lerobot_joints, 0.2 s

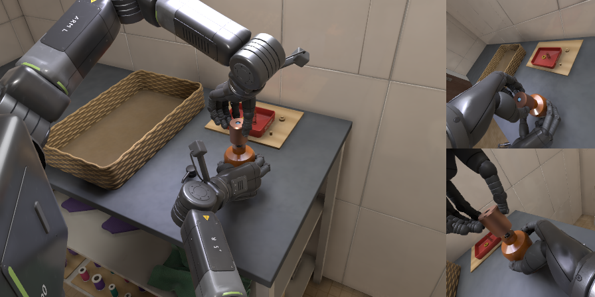R joints 56 -9 -89 84 -11 -55 146, 421 319 893, 14 90 -42, 99 -16 0, 64, tips 16 8 124, 24 87 125, 7 87 125, -10 43 56, -22 42 51. L joints 126 43 -125 107 95 -107 155, 425 321 999, 0 0 -100, 22 -98 0, 33, tips 15 -22 124, 22 -69 126, 4 -70 125, -12 -63 122, -28 -65 109. Torso joints 273. Base. Camera 261 -326 1472, 15 77 -63, 97 -24 -7
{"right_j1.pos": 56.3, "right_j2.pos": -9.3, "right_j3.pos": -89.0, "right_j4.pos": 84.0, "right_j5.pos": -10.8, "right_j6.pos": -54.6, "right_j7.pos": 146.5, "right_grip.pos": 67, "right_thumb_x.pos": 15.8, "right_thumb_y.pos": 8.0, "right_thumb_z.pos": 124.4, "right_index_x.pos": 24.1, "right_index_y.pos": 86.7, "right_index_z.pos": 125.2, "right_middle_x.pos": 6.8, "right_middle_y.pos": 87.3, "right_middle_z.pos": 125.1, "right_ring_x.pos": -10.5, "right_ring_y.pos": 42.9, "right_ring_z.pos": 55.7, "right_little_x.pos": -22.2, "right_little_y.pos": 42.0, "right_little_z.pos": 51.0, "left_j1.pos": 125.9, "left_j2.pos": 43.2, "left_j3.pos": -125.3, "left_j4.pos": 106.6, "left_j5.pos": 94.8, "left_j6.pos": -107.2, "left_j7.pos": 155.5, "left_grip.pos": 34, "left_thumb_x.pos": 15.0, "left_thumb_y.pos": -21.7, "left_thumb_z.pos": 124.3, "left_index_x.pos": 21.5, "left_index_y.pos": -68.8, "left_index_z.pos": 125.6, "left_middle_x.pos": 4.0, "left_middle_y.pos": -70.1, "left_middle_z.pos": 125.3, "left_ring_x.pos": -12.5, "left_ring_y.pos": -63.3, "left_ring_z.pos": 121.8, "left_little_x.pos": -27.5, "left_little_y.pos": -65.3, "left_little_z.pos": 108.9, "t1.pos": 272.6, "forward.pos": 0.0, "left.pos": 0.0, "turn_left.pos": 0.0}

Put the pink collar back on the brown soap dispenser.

{"right_j1.pos": 56.3, "right_j2.pos": -9.3, "right_j3.pos": -89.0, "right_j4.pos": 83.9, "right_j5.pos": -11.0, "right_j6.pos": -54.5, "right_j7.pos": 146.6, "right_grip.pos": 51, "right_thumb_x.pos": 17.9, "right_thumb_y.pos": 57.2, "right_thumb_z.pos": 110.3, "right_index_x.pos": 21.4, "right_index_y.pos": 61.9, "right_index_z.pos": 121.4, "right_middle_x.pos": 5.7, "right_middle_y.pos": 61.7, "right_middle_z.pos": 119.4, "right_ring_x.pos": -10.7, "right_ring_y.pos": 43.1, "right_ring_z.pos": 55.2, "right_little_x.pos": -21.5, "right_little_y.pos": 41.1, "right_little_z.pos": 50.7, "left_j1.pos": 125.5, "left_j2.pos": 43.2, "left_j3.pos": -125.4, "left_j4.pos": 106.7, "left_j5.pos": 94.5, "left_j6.pos": -107.0, "left_j7.pos": 155.7, "left_grip.pos": 18, "left_thumb_x.pos": 15.9, "left_thumb_y.pos": -37.1, "left_thumb_z.pos": 120.9, "left_index_x.pos": 20.8, "left_index_y.pos": -59.4, "left_index_z.pos": 123.5, "left_middle_x.pos": 4.4, "left_middle_y.pos": -63.5, "left_middle_z.pos": 123.3, "left_ring_x.pos": -12.5, "left_ring_y.pos": -63.3, "left_ring_z.pos": 121.8, "left_little_x.pos": -27.5, "left_little_y.pos": -65.3, "left_little_z.pos": 108.9, "t1.pos": 272.5, "forward.pos": -0.1, "left.pos": 0.0, "turn_left.pos": 0.0}
